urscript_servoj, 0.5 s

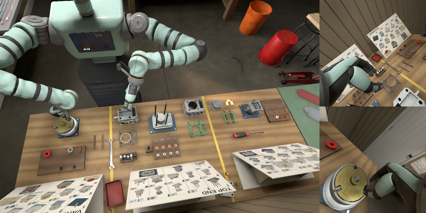R joints 108 43 -126 121 -117 96 -20, 350 -239 103, -1 -5 -100, -14 -99 5, 14, tips 13 21 104, 13 57 106, 6 37 61. L joints 65 72 -45 137 92 -87 102, 406 135 279, -5 -26 -97, -98 17 0, 30, tips 13 -18 105, 18 -61 105, 4 -60 105. Torso joints 277. Base. Camera 775 202 965, -43 10 -89, 14 99 5
servoj([1.8876, 0.7592, -2.2071, 2.1094, -2.0481, 1.6714, -0.3564]) # right
rq_move(212) # right
set_thumb([0.013, 0.021, 0.104]) # right
set_index([0.013, 0.057, 0.106]) # right
set_middle([0.006, 0.037, 0.061]) # right
servoj([1.1391, 1.2630, -0.7788, 2.3975, 1.6053, -1.5224, 1.7745]) # left
rq_move(161) # left
set_thumb([0.013, -0.018, 0.105]) # left
set_index([0.018, -0.061, 0.105]) # left
set_middle([0.004, -0.060, 0.105]) # left
set_torso([0.277])
set_base([0.000, 0.000, 0.0000])

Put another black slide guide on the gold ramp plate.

servoj([1.7979, 0.8211, -2.0906, 1.7322, -1.7141, 1.8226, -0.2391]) # right
rq_move(213) # right
set_middle([0.005, 0.037, 0.062]) # right
servoj([1.1394, 1.2632, -0.7789, 2.3983, 1.6055, -1.5229, 1.7753]) # left
set_index([0.018, -0.060, 0.105]) # left
set_middle([0.004, -0.061, 0.105]) # left
set_base([0.000, 0.000, -0.0001])
